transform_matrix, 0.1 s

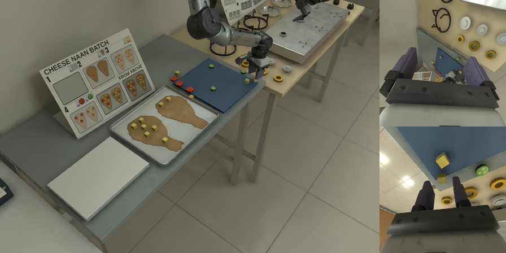R 248 43 56, 0 0 -100, -99 -14 0, 39. L 156 247 292, -64 -31 -71, 64 30 -71, 94. Base. Camera 1310 -779 1065, -63 29 -72, 41 91 1
right matrix: 0.138 -0.990 0.001 0.248 -0.990 -0.138 -0.002 0.043 0.002 -0.001 -1.000 0.056; gripper: 0.039
left matrix: -0.430 0.640 -0.637 0.156 0.903 0.303 -0.306 0.247 -0.003 -0.707 -0.708 0.292; gripper: 0.094
base: 0.000 0.000 0.000

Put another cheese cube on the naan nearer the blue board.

right matrix: 0.144 -0.990 0.002 0.247 -0.990 -0.144 -0.002 0.042 0.003 -0.002 -1.000 0.038; gripper: 0.016
left matrix: -0.431 0.640 -0.637 0.156 0.902 0.302 -0.307 0.247 -0.003 -0.707 -0.707 0.292
